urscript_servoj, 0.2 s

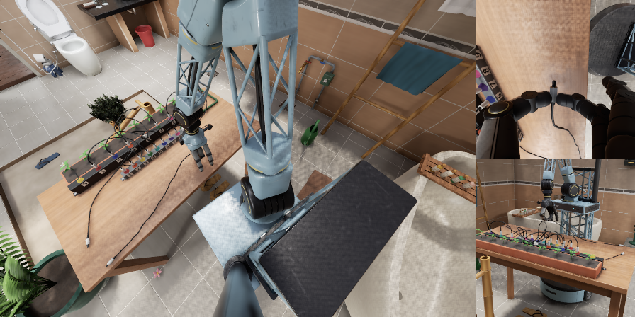R joints 21 17 30 142 -10 19 -164, 470 69 126, 7 10 -99, -100 0 -7, 6, tips 0 -19 159, 30 94 176, 0 10 159, -30 95 176. Torso joints 497. Base. Camera -8 163 831, 39 -30 -87, -61 -79 0
servoj([0.3651, 0.2973, 0.5155, 2.4729, -0.1791, 0.3311, -2.8547])
rq_move(245)
set_thumb([0.000, -0.019, 0.159])
set_index([0.030, 0.094, 0.176])
set_middle([0.000, 0.010, 0.159])
set_ring([-0.030, 0.095, 0.176])
set_torso([0.497])
set_base([0.000, 0.000, 0.0000])

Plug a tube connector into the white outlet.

servoj([0.4999, 0.2969, 0.6164, 2.4644, -0.0820, 0.3294, -2.9618])
rq_move(255)
set_thumb([0.000, 0.006, 0.141])
set_middle([0.000, -0.024, 0.130])
set_base([0.000, 0.000, 0.0001])
